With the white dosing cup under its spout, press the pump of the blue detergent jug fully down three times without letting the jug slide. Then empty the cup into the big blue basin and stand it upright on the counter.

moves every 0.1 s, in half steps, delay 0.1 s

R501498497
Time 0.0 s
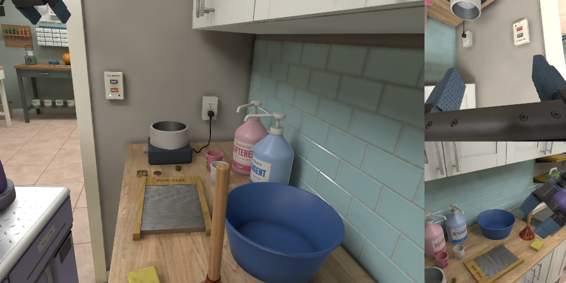C520 R386493462525573563404508528094e272474420

R506504499499498498500
R515512499497492495500
R532528501493484490500
R553544506489474483500
R570558508485464476500
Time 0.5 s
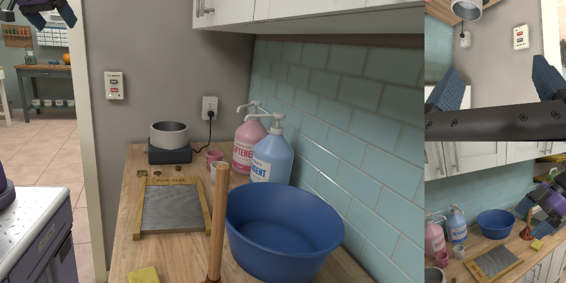C520 R391497463523575562403515519094e275472418

R583570508481460474500e597448482
R589576510481458472500e608450490
R590576511480456470500e615454491
R591574509481456469500e620460495
R591574509481456469500e624468502
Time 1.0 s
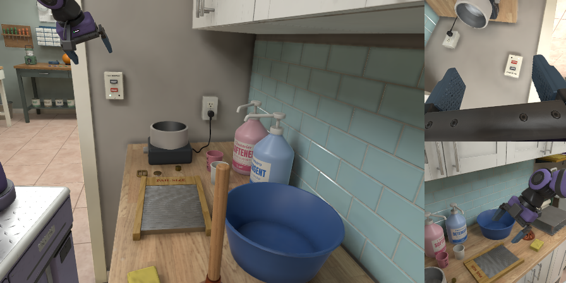C520 R414517466519580557411539476094e302459413

R591574509480456470500e624474507
R591576509480456470500e626482512
R592576510481456469500
R591574509481456469500
R592574508480456470500
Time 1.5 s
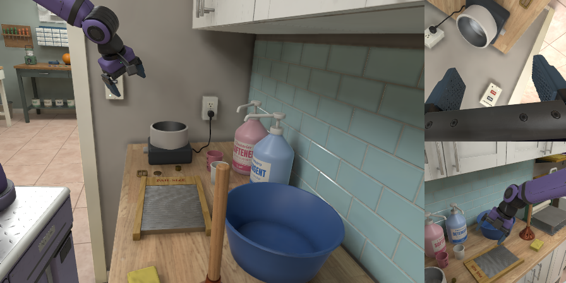C520 R440539469520584550444551435094e337452416

R593574509480456470500
R592574510480456470500
R593574509481456469500
R593572509481456469500e614532514
R593572509481456469500
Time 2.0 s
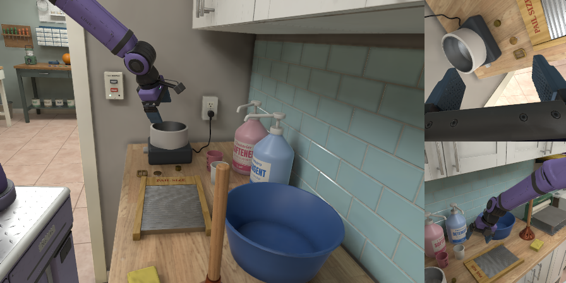C520 R465560473524587542491545411094e369456422

R592572508481456469500
R593572509481456469500
R592572510481456469500
R590572511481458469500
R583574515482460471500
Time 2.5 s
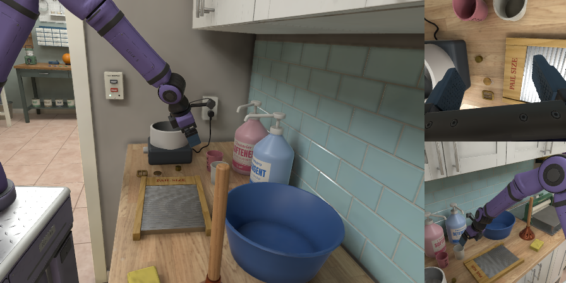C520 R491581476531587538540524411094e399469425

R572576521483462473500
R555572523485468476500
R539560522488476482500
R524538515494486489500
R509514504500494496500
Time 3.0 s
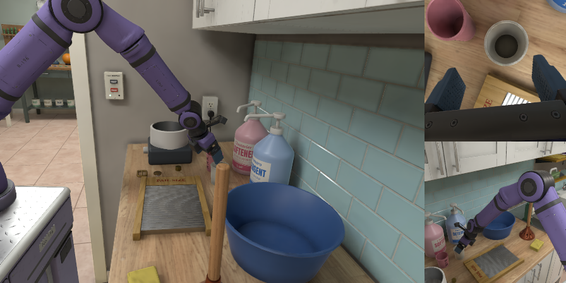C520 R507601483538585536567501426094e420485428

R501498497
hold
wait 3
R496494497
hold
hold
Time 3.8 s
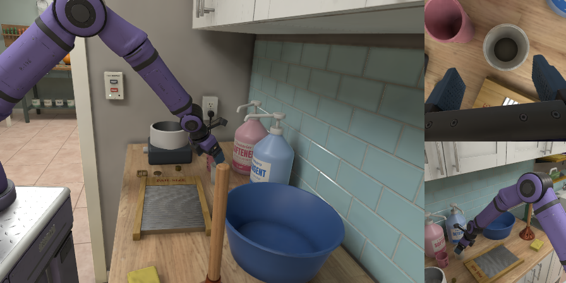C520 R507602483538585537568501427094e423487427

hold
R507504496
R517514498
R528530501
R536540504
